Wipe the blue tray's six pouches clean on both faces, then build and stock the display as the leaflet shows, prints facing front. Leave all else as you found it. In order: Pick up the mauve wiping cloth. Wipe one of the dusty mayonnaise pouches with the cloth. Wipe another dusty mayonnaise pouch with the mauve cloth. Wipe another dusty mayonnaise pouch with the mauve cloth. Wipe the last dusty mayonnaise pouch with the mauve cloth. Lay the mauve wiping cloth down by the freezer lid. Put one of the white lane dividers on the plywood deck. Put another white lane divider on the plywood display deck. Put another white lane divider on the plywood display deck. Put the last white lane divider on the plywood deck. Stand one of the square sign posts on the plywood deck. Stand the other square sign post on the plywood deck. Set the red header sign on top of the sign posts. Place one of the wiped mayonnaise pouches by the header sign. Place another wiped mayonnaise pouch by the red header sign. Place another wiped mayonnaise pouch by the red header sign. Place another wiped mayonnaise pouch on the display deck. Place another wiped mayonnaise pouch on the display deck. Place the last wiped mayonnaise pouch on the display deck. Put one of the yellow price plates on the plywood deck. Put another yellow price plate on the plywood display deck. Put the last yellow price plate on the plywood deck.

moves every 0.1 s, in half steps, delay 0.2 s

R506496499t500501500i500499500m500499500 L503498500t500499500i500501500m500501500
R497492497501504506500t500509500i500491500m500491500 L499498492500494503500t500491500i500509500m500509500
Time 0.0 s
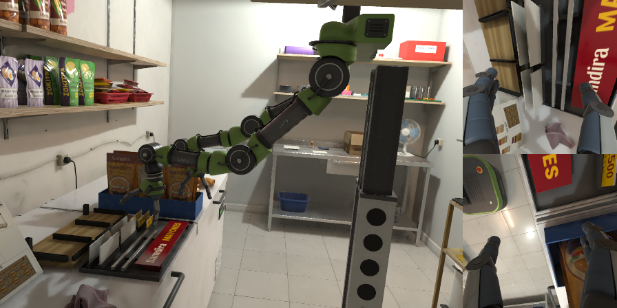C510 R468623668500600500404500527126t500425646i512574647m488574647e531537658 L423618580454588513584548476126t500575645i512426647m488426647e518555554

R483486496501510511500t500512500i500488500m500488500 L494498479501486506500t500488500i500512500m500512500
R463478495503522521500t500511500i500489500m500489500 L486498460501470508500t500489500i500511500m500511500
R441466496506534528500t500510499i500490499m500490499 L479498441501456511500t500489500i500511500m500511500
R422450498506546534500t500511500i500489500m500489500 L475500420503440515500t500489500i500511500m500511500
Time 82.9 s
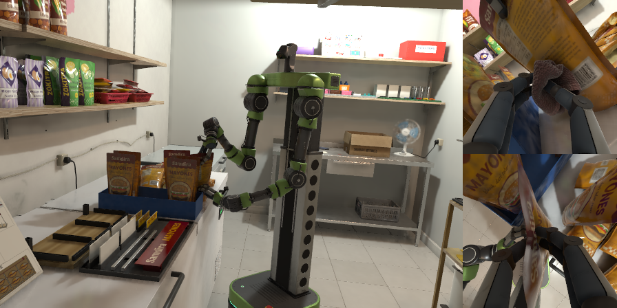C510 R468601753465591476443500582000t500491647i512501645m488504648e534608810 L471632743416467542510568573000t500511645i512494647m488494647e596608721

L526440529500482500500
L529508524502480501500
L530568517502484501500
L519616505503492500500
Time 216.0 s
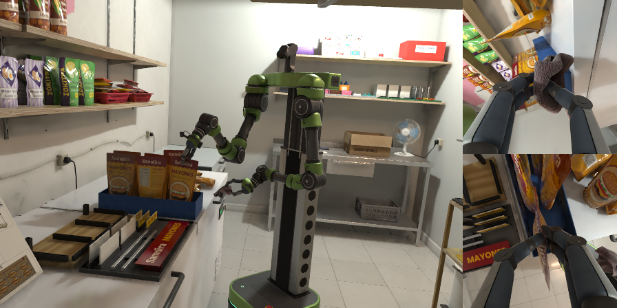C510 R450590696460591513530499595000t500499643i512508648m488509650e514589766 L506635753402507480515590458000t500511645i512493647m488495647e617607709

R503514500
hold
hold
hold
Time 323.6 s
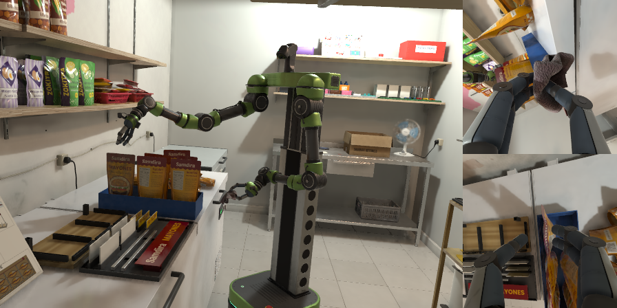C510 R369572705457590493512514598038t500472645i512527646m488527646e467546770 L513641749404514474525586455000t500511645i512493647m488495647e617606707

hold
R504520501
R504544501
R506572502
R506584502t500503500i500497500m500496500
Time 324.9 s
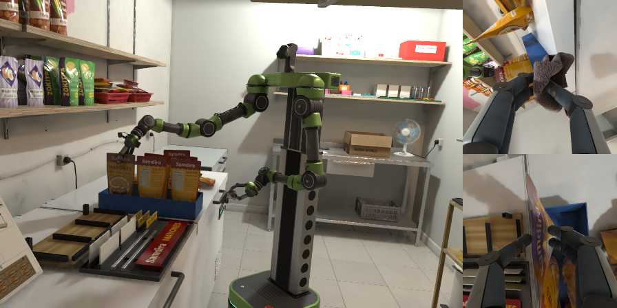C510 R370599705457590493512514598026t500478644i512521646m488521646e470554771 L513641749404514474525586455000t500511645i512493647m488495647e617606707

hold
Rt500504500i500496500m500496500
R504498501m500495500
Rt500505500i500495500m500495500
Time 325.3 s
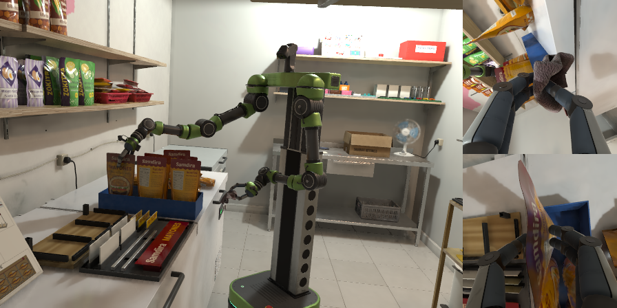C510 R369601705457590493512514598028t500477645i512522647m488522647e470555771 L513641749404514474525586455000t500511645i512493647m488495647e617606707

Rt500505500i500495500m500495500
Rt500505500i500495500m500495500
Rt500505500i500495500m500495500
Rt500505500i500495500m500495500
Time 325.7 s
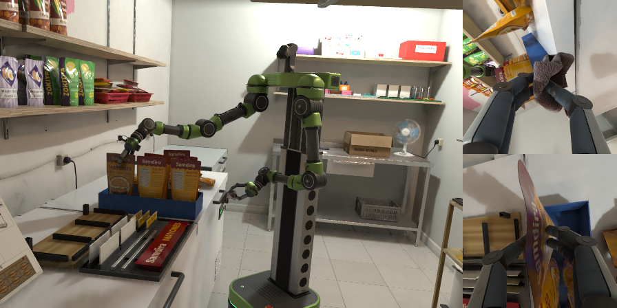C510 R370601705457590493512514598015t500484645i512516647m488516647e470555771 L513641749404514474525586455000t500511645i512493647m488495647e617606707

Rt500505500i500495500m500495500
Rt500505500i500495500m500494500
Rt500506500i500495500m500494500
Rt500506500i500494500m500493500
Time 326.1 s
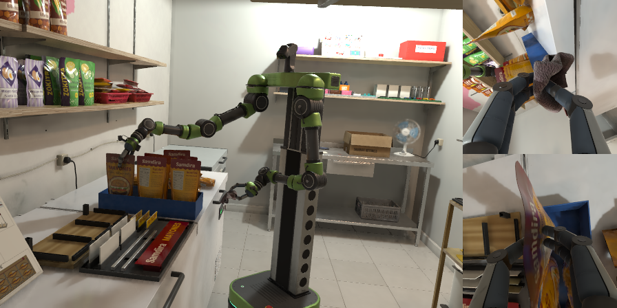C510 R370601705457590493512514598005t500488646i512511647m488511647e470555771 L513641749404514474525586455000t500511645i512493647m488495647e617606707

Rt500507499i500494499m500493499
Rt500508499i500493499m500492499
Rt500503499i500493499m500491498
Ri500493499
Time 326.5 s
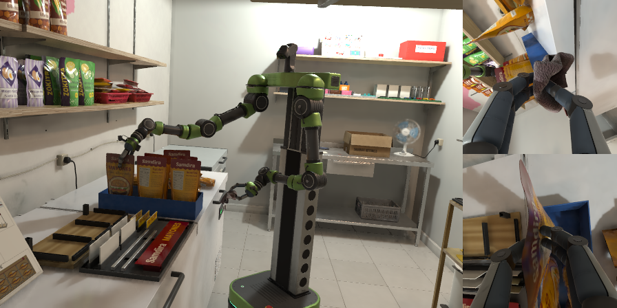C510 R370601705457590493512514598000t500492647i512507648m488508648e470555771 L513641749404514474525586455000t500511645i512493647m488495647e617606707

Rt500509496i500494497m500492496
Rt500518492i500489494m500488494
Rt500524487i500485491m500483490
Rt500524486i500484491m500481490
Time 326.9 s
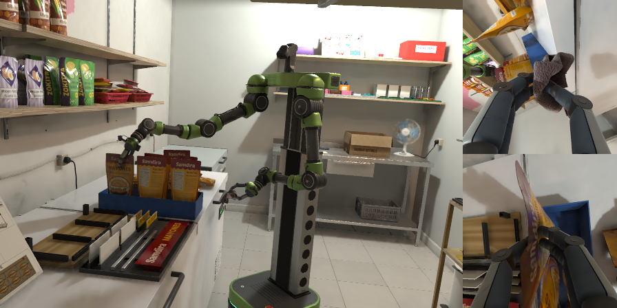C510 R370601705457590493512514598000t500492647i512504647m488506648e470555771 L513641749404514474525586455000t500511645i512493647m488495647e617606707

hold
hold
hold
Rt500526486
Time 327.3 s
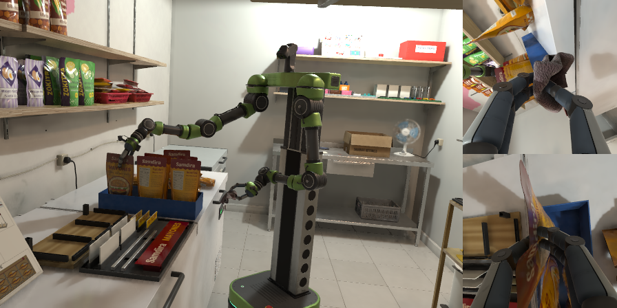C510 R370601705457590493512514598000t500490647i512502646m488504645e470555771 L513641749404514474525586455000t500511645i512493647m488495647e617606707

Rm500484494
hold
Ri500488494
hold
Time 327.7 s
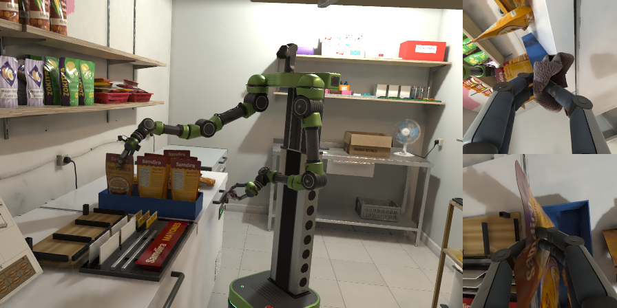C510 R370601705457590493512514598000t500490648i512501645m488504646e470554771 L513641749404514474525586455000t500511645i512493647m488495647e617606707

R503496500 L500496500504502501500
R502494501 L496494499512506505500
R502474504 L491490498522512505500
R501440511 L487486497531518507500
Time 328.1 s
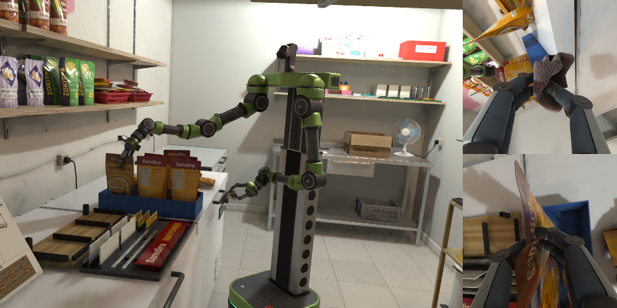C510 R370601705457590493512514598000t500489648i512501645m488504646e470554771 L512641749404514475524587457000t500511645i512493647m488495647e618606706

R499410523 L484482494536522509500
R498386537 L483482496539524512500
R501370555 L484480497541526513500
R506374572 L484480497541526513500
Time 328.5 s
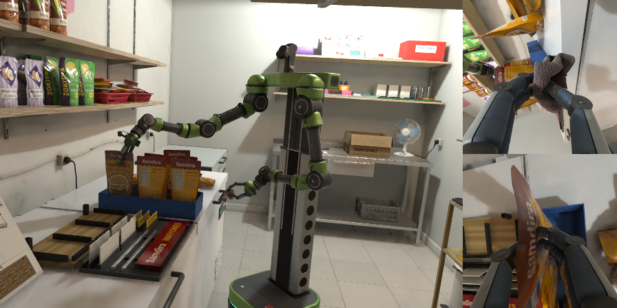C510 R369591708457590493512513598000t500489648i512503646m488504647e470555773 L509639749401513489516595472000t500511645i512493647m488494647e626604703

R507392589 L484480497542526512500
R509416606 L483480496542524512500
R517444615 L481482492542524512500
R530466618m500480490 L479484488542522512500
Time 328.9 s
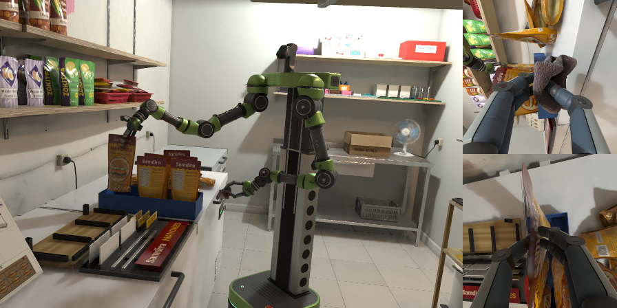C510 R369574721457590493512514598000t500491647i512506647m488506648e468557778 L506636749400508506507600494000t500511645i512493647m488494647e635602706

R546480611i500482491m500479489 L481490479544520510500
R563488596 L480494473545518508500
R581490577i500479489 L481496466546516507500
R598490560503500500500t500520489 L481498463546516507500
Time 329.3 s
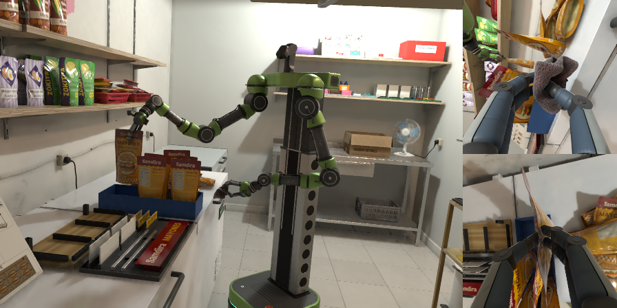C510 R375571740457590492512514598000t500496645i512509649m488510650e471567788 L502634746402500519504598518000t500511645i512493647m488494647e640601715

R613492542506500499500 L481498463549518507500
R625492525506500499500 L479498462549518507500
R634492510506500499500 L479498462549516507500
R642492501507500498500 L481500461547516505500
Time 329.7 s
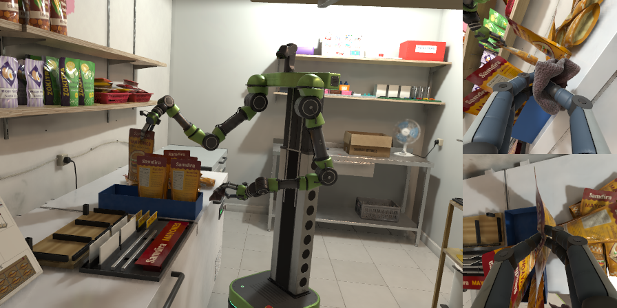C510 R391570749456590494512512599000t500498644i512511650m488511650e479579792 L498635740404492527504590543000t500511645i512493647m488494647e635603726

R646494496507500498500 L482500465542514506500
R646494496507500498500 L486500470535512505500
R645502497507500498500 L491500480526508503500
R645514500507500498500
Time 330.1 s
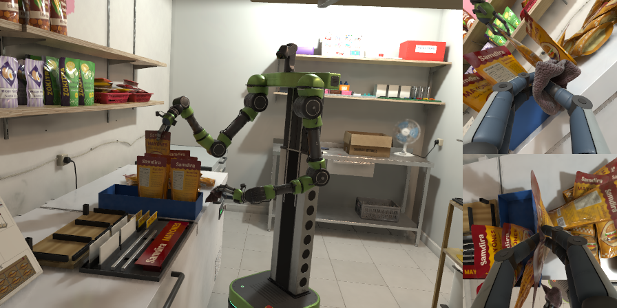C510 R414570749457590497512509599000t500498644i512511649m488511650e490588791 L494635734407482531506577564000t500511645i512493647m488494647e625606729

R644530502507494498500
R644546505508486499500 L503498500
R640554509507474501500
R635558513506466499500
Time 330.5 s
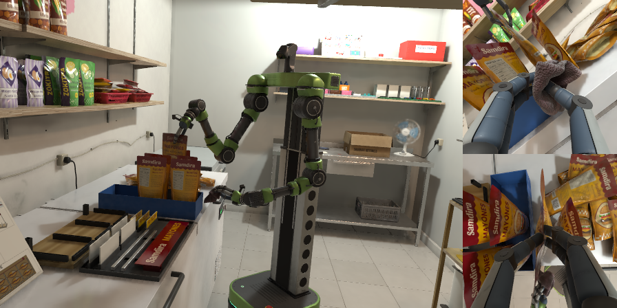C510 R440577749457590499508504600000t500498644i512510649m488511650e504597792 L494635733407479532507573568000t500511645i512493647m488494647e622607729

R621556514506458499500
R607552515506454499500
R588546513504450498500
R572538513503448500500
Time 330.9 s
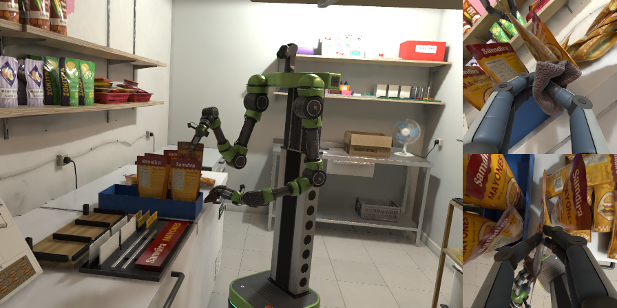C510 R457586751458590493487501599000t500497644i512510649m488511650e522605801 L494635733407479532507573568000t500511645i512493647m488494647e622607729

R554532510503448500500
R539528509502452501500
R525520508500456500500
R515510504500462500500
